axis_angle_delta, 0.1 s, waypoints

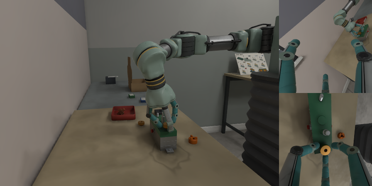R 525 -87 91, -31 -16 -94, -81 56 17, 37, tips 0 -27 147, 23 14 147, -23 13 146. L 417 309 325, 79 -61 -11, -61 -76 -21, 142, tips 0 82 147, 71 -41 147, -71 -41 147. Base. Camera 725 465 337, -18 -96 -23, -98 19 -2

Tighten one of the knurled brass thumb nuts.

right position: 0.0 0.0 0.4; rotation: -0.05 0.04 1.00 63.7; thumb: 0.0 0.0 0.0; index: 0.0 0.0 0.0; middle: 0.0 0.0 0.0
left position: 0.0 -0.1 0.0; rotation: 0.42 -0.85 -0.32 0.1
base: 0.0 0.0 0.0
